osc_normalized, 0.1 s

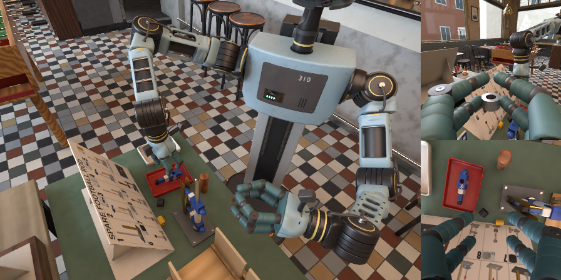R 431 -285 241, -11 5 -99, 39 92 1, 42, tips 18 -29 131, 19 29 131, -19 29 131, -19 -29 131. L 563 -16 409, 4 -100 0, -100 -4 0, 4, tips 19 11 129, 19 -9 128, -19 -18 131, -19 19 131. Base. Camera 844 24 847, -66 -26 -70, -40 92 3

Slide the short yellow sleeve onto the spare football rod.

[0.052, -0.024, -0.037, -0.009, -0.026, -0.014, 0.24, 0.000, 0.000, 0.000, 0.000, 0.000, 0.000, 0.000, 0.000, 0.000, 0.000, 0.000, 0.000, 0.000, 0.000, 0.000, 0.000, 0.000, 0.000, 0.94, 0.000, 0.000, 0.000, 0.000, 0.000, 0.000, 0.000, 0.000, 0.000, 0.000, 0.000, 0.000, 0.000, 0.000, 0.000]
